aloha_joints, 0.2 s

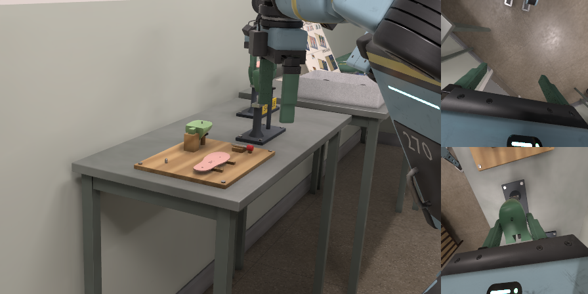R joints 60 123 -54 78 121 -80 89, 224 -755 191, -1 0 -100, 79 -61 -1, 50. L joints 144 21 -86 100 -64 98 -98, 430 46 282, 0 0 -100, 0 100 0, 110. Torso joints 377. Base. Camera 693 882 478, -20 -93 -29, -98 20 5
[2.519, 0.362, -1.504, 1.744, -1.124, 1.710, -1.713, 1.00, 1.039, 2.140, -0.950, 1.353, 2.119, -1.391, 1.561, 0.45, 0.377, 0.000, 0.000, 0.000]

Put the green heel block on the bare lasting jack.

[2.519, 0.362, -1.504, 1.744, -1.124, 1.710, -1.713, 1.00, 1.040, 2.139, -0.956, 1.350, 2.117, -1.387, 1.557, 0.37, 0.378, 0.000, 0.000, 0.000]
